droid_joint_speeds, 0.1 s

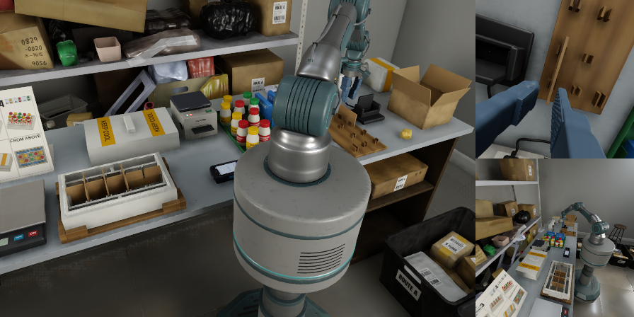R joints 40 65 59 0 55 -50, 586 -461 112, 0 0 -100, -17 98 0, 22. Torso joints 241. Base. Camera -651 340 790, 79 -21 -58, -25 -97 1

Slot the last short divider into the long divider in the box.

[-0.01, 0.10, -0.03, 0.00, -0.07, 0.01, 0.76, 0.000, 0.000, 0.000, 0.00]
